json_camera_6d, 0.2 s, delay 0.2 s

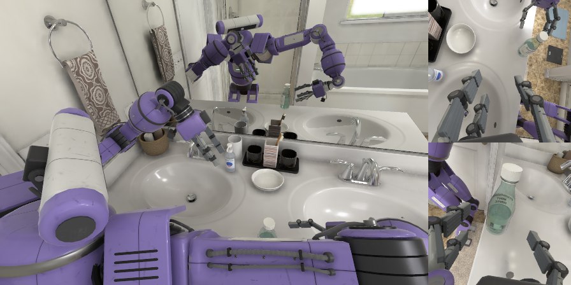R 239 310 649, -82 23 53, 31 -60 74, 108. L 0 46 719, 54 77 35, 8 37 -93, 58. Camera 748, -9 -79 -60
{"right": {"position": [0.239, 0.310, 0.649], "rotation": [-0.486, -0.769, -0.414, 0.313, -0.596, 0.739], "gripper": 0.108}, "left": {"position": [0.000, 0.046, 0.719], "rotation": [0.841, -0.523, -0.137, 0.077, 0.367, -0.927], "gripper": 0.058}}

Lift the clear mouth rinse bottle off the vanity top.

{"right": {"position": [0.183, 0.324, 0.685], "rotation": [-0.485, -0.770, -0.415, 0.313, -0.596, 0.740], "gripper": 0.087}, "left": {"position": [-0.001, 0.046, 0.719], "rotation": [0.841, -0.524, -0.137, 0.077, 0.367, -0.927], "gripper": 0.058}}
